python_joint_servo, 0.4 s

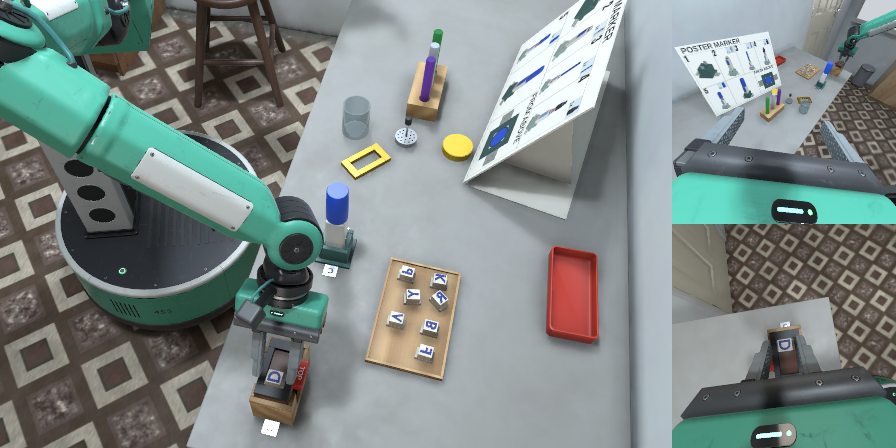R joints 3 124 -42 102 -91 60 116, 325 -779 112, -17 -47 -87, -94 33 0, 36. L joints 64 36 -26 113 -83 78 -12, 551 96 365, 22 -87 -45, -97 -23 -4, 110. Torso joints 546. Base. Camera 362 -1108 931, 7 56 -83, 99 -11 1
right.servo_j([0.056, 2.156, -0.738, 1.779, -1.597, 1.043, 2.016])
right.gripper.move(0.036)
left.servo_j([1.108, 0.629, -0.460, 1.974, -1.451, 1.360, -0.201])
left.gripper.move(0.110)
torso.move(0.546)
base.move(0.000, 0.000, 0.000)

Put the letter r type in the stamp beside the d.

right.servo_j([0.120, 2.222, -0.724, 1.856, -1.638, 0.994, 1.860])
left.servo_j([1.109, 0.628, -0.461, 1.974, -1.452, 1.360, -0.201])
